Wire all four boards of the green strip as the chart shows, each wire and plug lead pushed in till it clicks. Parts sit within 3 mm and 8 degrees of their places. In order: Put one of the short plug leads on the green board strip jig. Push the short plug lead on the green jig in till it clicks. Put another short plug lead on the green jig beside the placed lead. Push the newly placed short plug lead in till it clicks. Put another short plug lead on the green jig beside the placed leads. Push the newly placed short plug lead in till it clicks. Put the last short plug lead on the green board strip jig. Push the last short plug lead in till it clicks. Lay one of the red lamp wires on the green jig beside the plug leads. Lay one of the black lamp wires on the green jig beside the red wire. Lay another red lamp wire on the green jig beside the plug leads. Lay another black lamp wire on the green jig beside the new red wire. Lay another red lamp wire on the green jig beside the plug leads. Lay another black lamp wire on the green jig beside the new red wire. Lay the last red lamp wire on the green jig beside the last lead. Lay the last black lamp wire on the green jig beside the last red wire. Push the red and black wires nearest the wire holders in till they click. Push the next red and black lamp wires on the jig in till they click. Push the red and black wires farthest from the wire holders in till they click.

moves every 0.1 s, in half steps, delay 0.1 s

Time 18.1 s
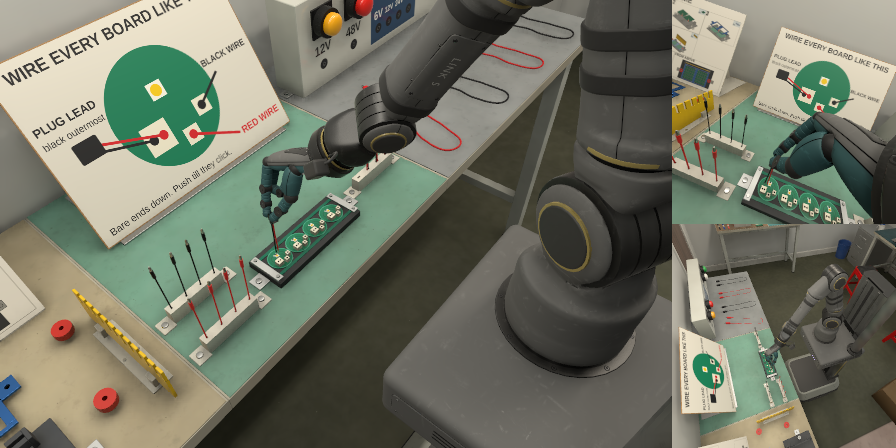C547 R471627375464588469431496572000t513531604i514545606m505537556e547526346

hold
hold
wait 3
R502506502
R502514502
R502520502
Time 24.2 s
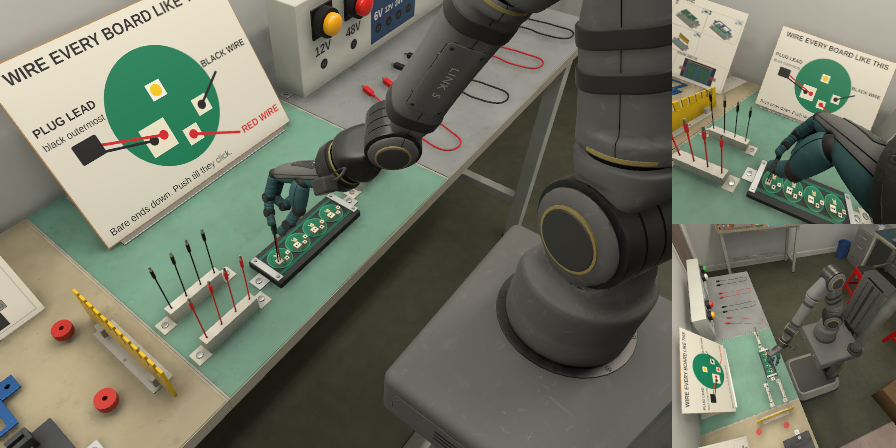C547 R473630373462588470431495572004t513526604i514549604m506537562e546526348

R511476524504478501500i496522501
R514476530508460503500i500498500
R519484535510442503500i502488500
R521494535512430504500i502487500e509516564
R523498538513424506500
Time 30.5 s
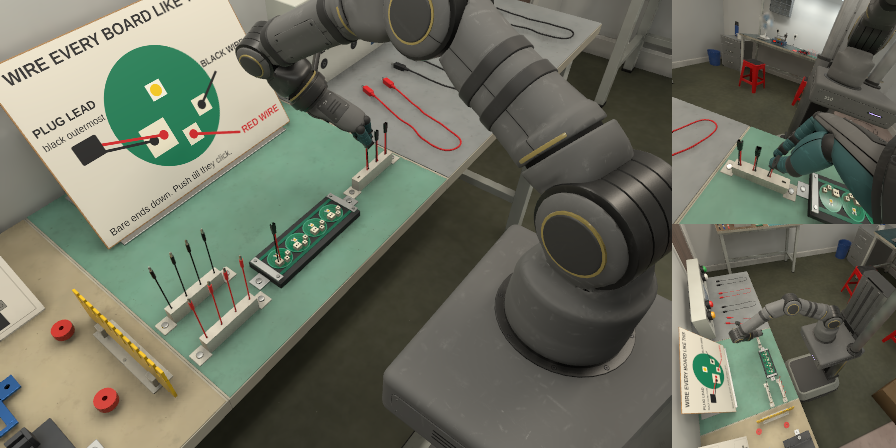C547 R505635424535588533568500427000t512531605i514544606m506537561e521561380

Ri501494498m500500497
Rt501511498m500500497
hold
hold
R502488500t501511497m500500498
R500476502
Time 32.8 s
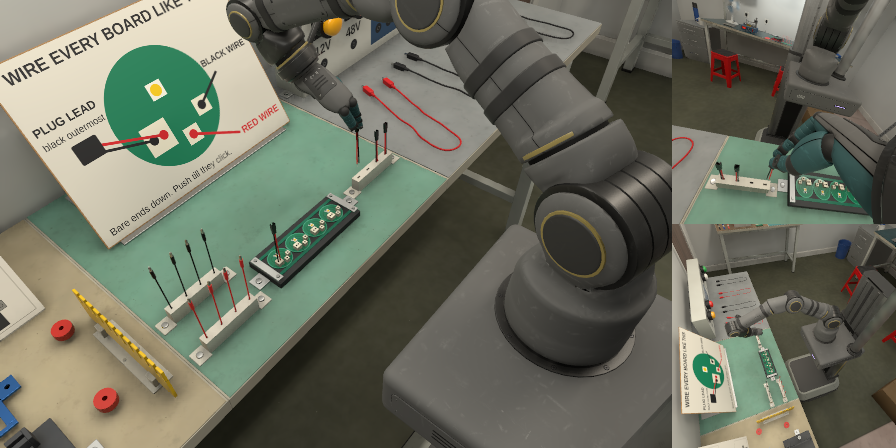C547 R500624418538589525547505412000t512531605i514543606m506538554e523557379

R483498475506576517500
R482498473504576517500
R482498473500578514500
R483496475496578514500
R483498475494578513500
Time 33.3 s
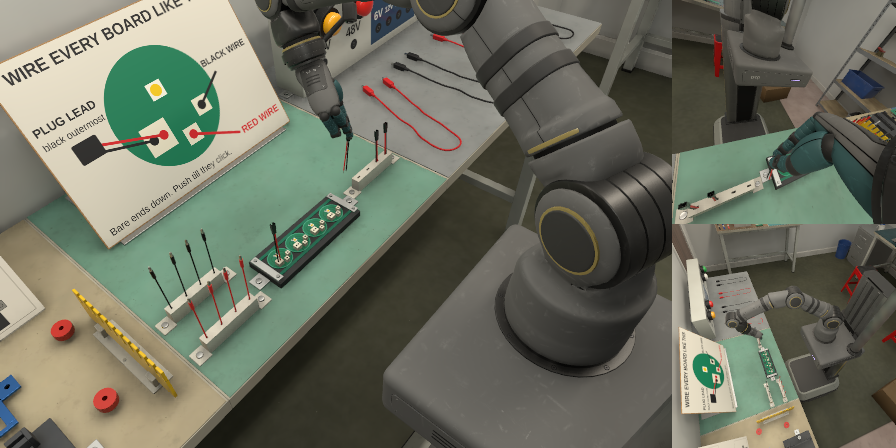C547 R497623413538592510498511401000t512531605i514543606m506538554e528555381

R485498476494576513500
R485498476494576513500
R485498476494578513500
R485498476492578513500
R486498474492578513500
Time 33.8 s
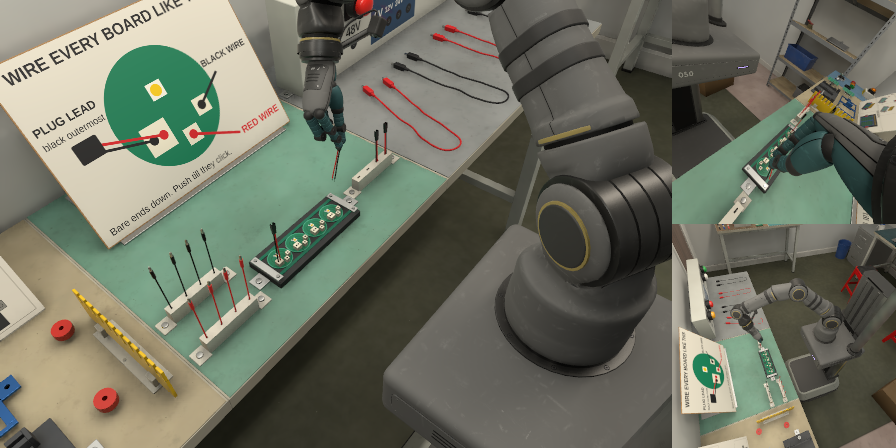C547 R494623407529595489449506414000t512531605i514543606m506538554e536549380

R486498474489578508500
R486498474487576506500
R485498476485576504500
R485500476485576504500
R486500474485576504500t503511497
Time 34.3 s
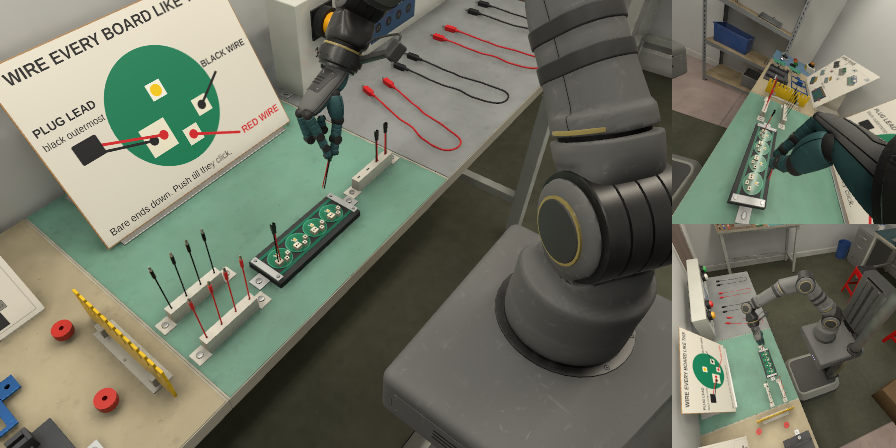C547 R490623401513595471413497451000t512531605i514544606m506538554e544541375

R488500474485578504500
R488500474486576502500
R488500472484576500500
R486500472484576496500
R486500472485576494500
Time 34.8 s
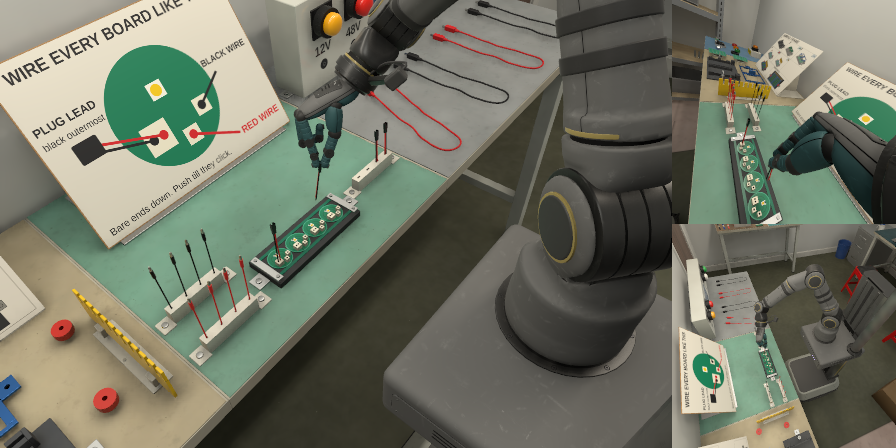C547 R487623396494592460400493500000t513531606i514544606m506538554e549534367

R488500474485576492500
R488500474485576492500
R488502474485576490500
R486504472485574490500
R484508469489560492500
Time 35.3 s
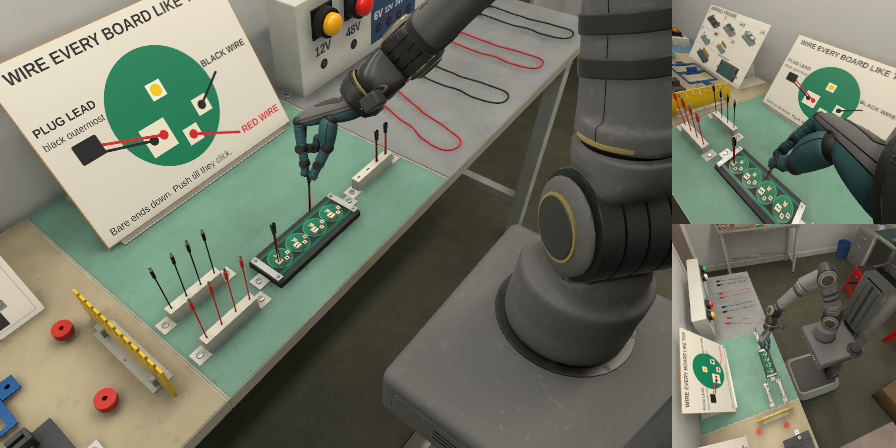C547 R483623390477588458413500549000t513531606i514544606m506538554e550528354

R481514467491544495500
R477520466
R476524468
R483518477
R490510486
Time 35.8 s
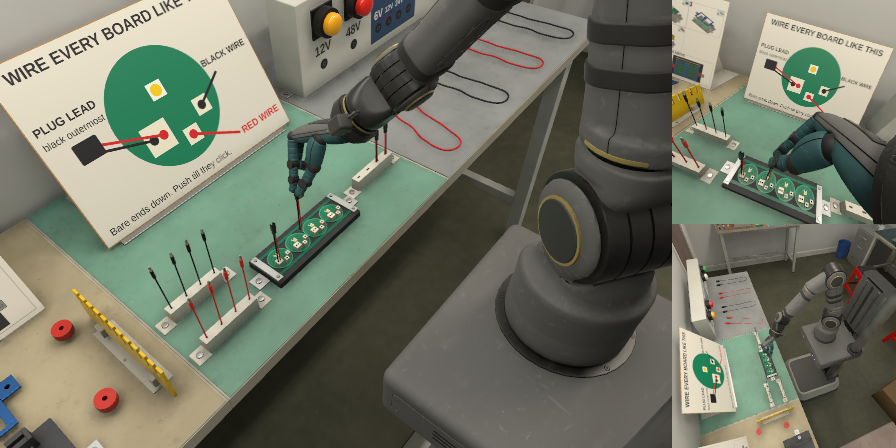C547 R479626384469587461431507572000t513531606i514544606m506538554e549526348

hold
hold
hold
hold
hold
R500500502
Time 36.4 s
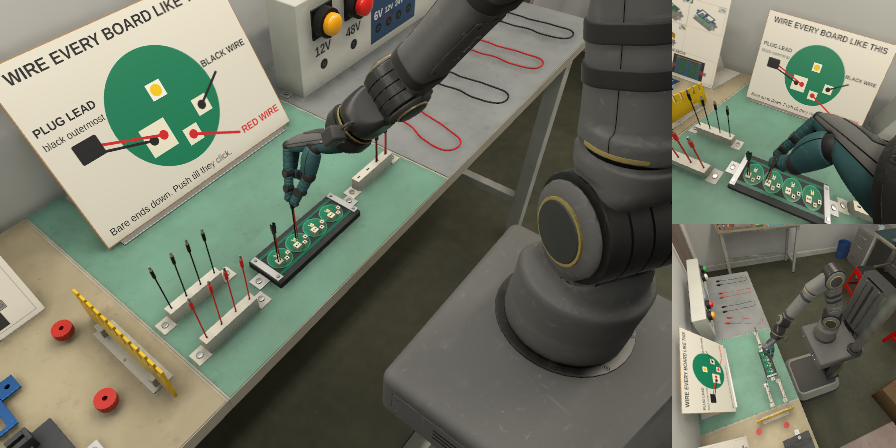C547 R478627382469587461431507572000t513531605i514544606m506538554e549526349

hold
R499500504t501511496
hold
hold
hold
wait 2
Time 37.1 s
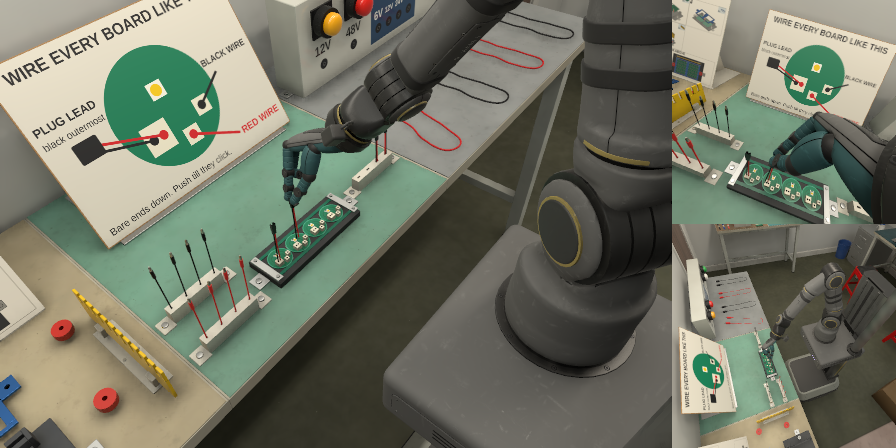C547 R478627383469587461431507572000t513532605i514545606m506538554e549526349

hold
R500500498509500505500
R500500498517500511500
R502500498517500511500
hold
R502500502506500503500
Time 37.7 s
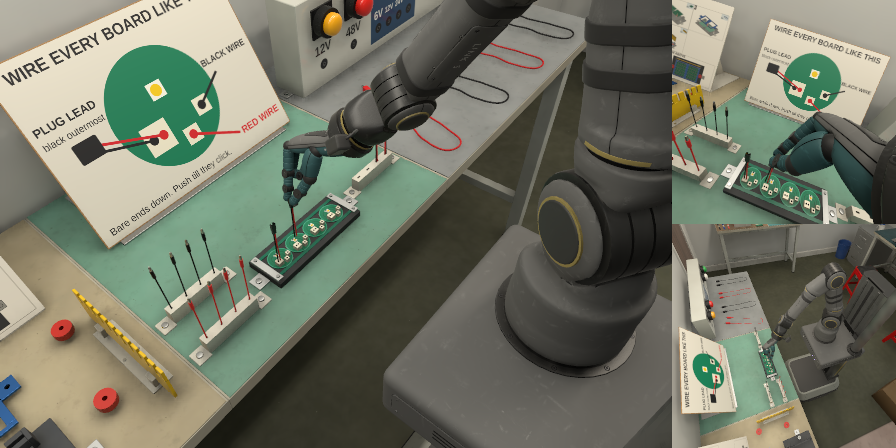C547 R478627383465588467431499572000t513532605i514545606m506538554e549526348

hold
hold
hold
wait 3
R500506500
R500514500
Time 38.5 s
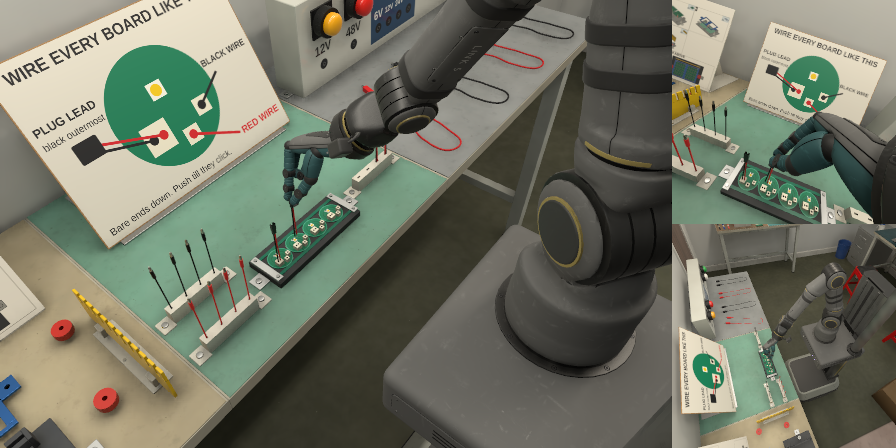C547 R478627383464588469431497572000t513532605i514545606m506538554e549526348

R500520500
R500520500
R500518500
R500514500
R500510502
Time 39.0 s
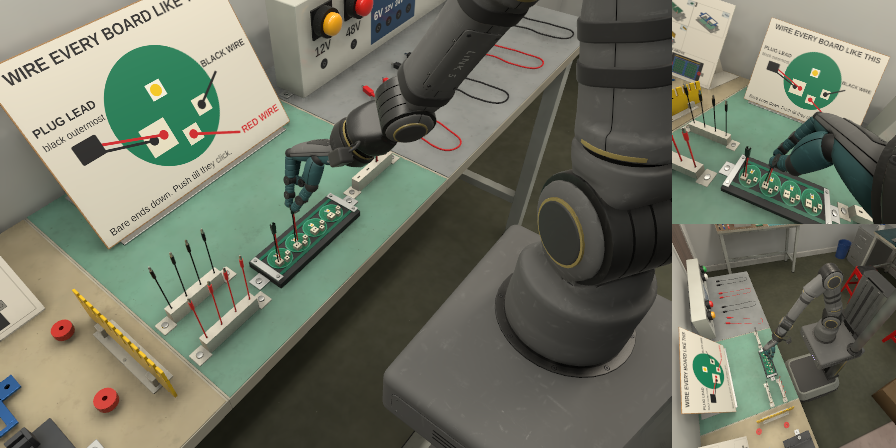C547 R478630383464588469431498572000t513532605i514545606m506538554e548527351

hold
hold
hold
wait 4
R500502500
R500504500
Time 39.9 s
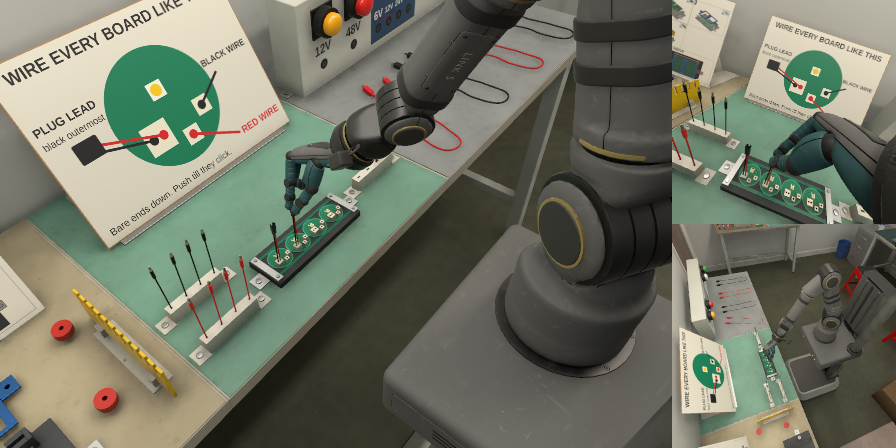C547 R478631383464588469431498572000t513532605i514545606m506538554e547527352

hold
hold
hold
hold
Rt500505499i500497499
Rt501500500i500501500
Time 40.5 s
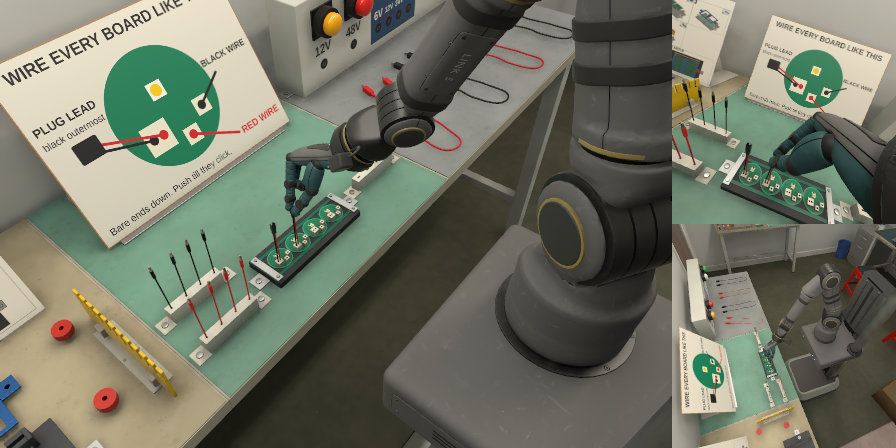C547 R478632382464588469431498572000t513532605i514545606m506538554e547527353

R500500502t500499500
Rt500499500i500502501
Rt500499499i500503500
Rt500498499i499504500
Rt500494499i499509499m500499503
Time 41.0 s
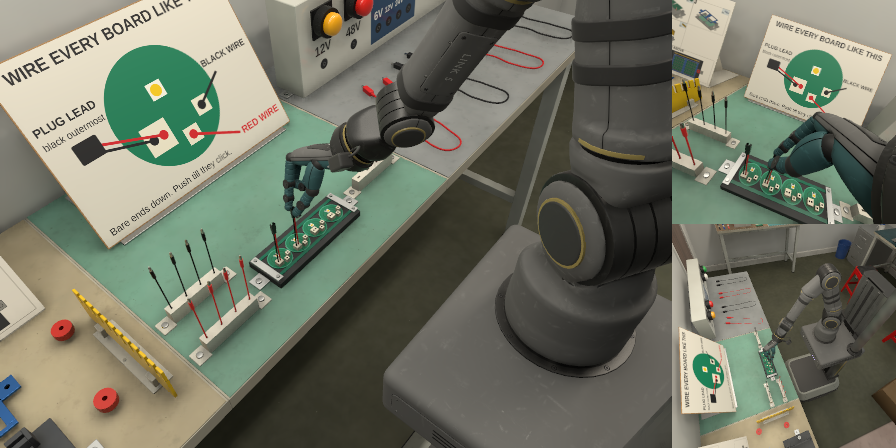C547 R478632383464588469431498572000t513529605i514546606m506538554e547527353

Rt500495500i499507500m500500502
Rt500498500i500504500m500498504
Rt500501500i500501500m500498504
Rm500499504
R502496500m500500502
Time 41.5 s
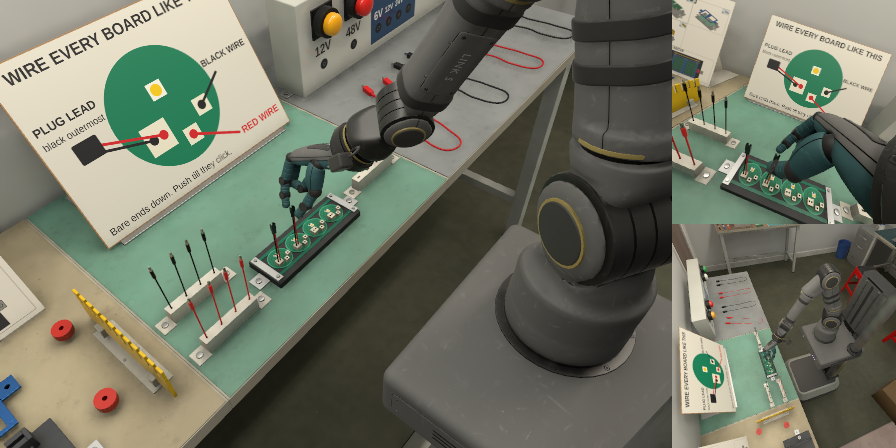C547 R478632383464588469431498572006t513526605i513553606m506535559e547527353

R502490500m500501502
R502484498
R505482493
R510484487
R513490484
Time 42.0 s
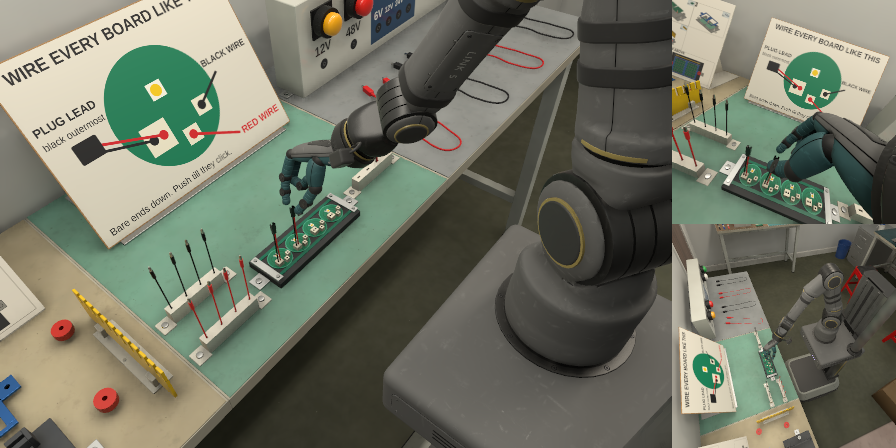C547 R478630382464588469431497572006t513526605i513553605m506536562e548527350

R510496487
R505500493
R503506496
R500510500
R500514502
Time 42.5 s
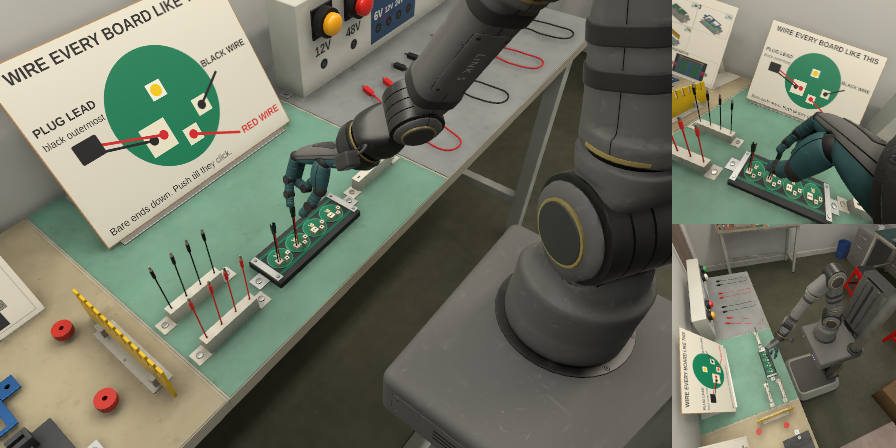C547 R480629380464588469431498572006t513526605i513553605m506536562e549526347

R497516504
R497520506i499501500
R497522504
Ri498506502
Ri498508503
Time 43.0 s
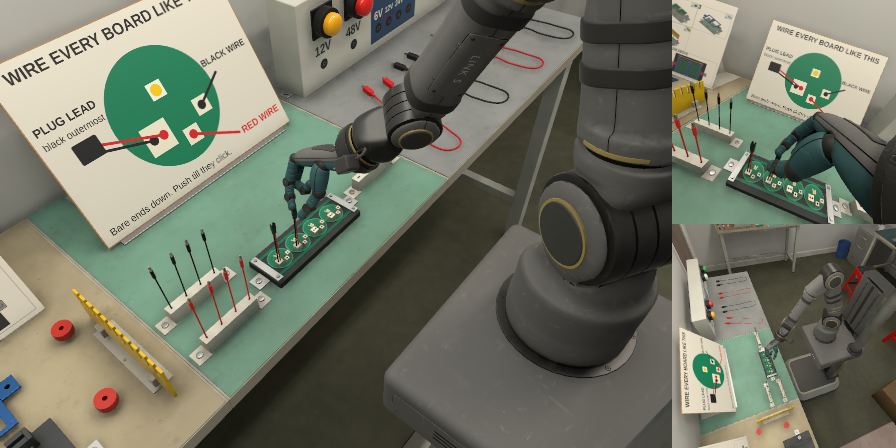C547 R479631381463588469431496572002t513526605i514546603m506536562e548526350

R502516500i497511504
Ri497512504
Ri497514504
Ri496515504
R504508501t500495500i496522503
R505494505i495525503
R516484516i496525502
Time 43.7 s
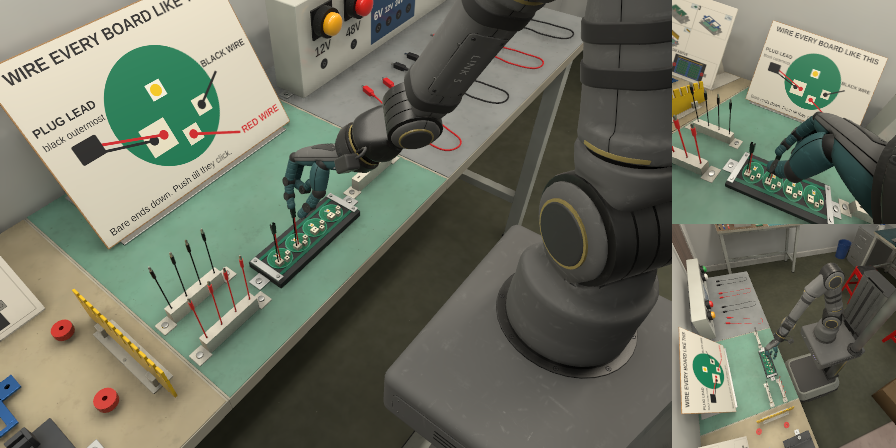C547 R479630381463588469430496572006t513524605i514550604m506536562e548527350

R524478540i496523501
R539476564i500501500
R558484589498498498500i502489500
R569492607i502487500
R576498616i502491499
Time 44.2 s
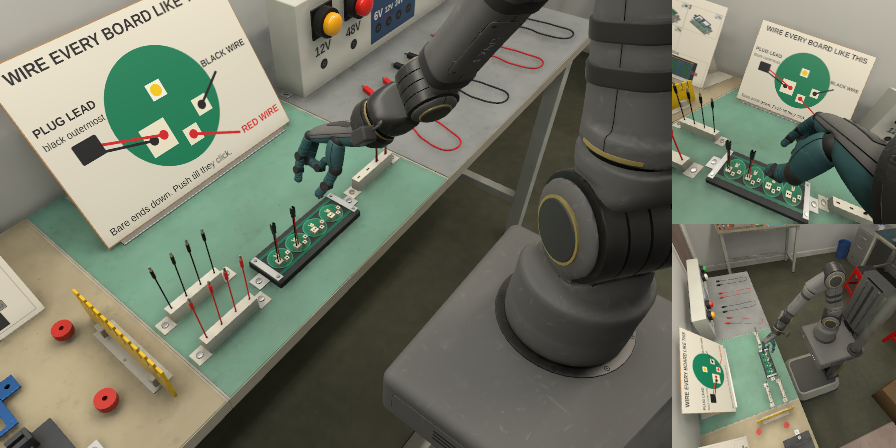C547 R486627390464588468430497572016t513521605i512564606m506536562e550526349

R579500621498498498500
R579500623498498498500
R581502623i500499500
R581502623498498498500
R576510614
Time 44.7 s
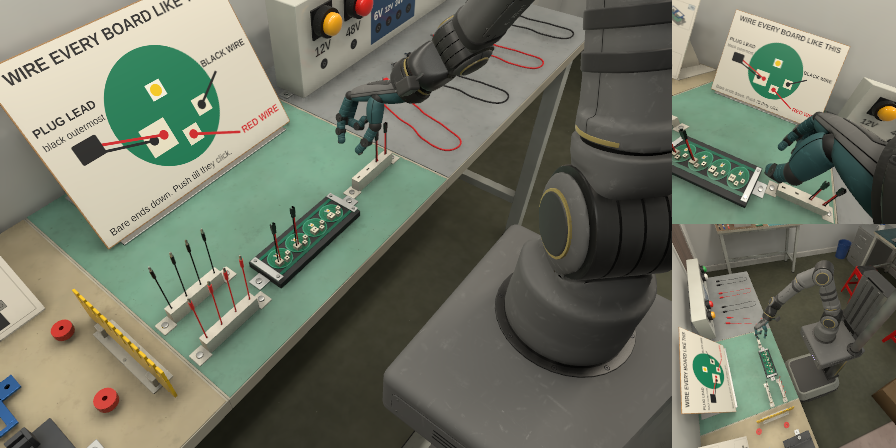C547 R501627413465588467429499571013t513521605i513558605m506536562e553530360

R568524603
R554536583498500500500
R538542558
R523538536500500500500
R512524518
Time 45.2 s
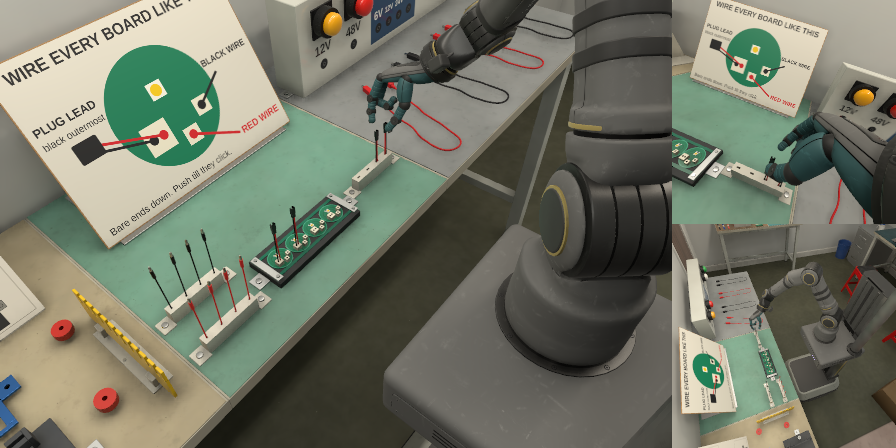C547 R512632430466587465429500570013t513521605i513557605m506536562e556538373

R505512509
hold
hold
hold
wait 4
R487504490t500505500i500495500
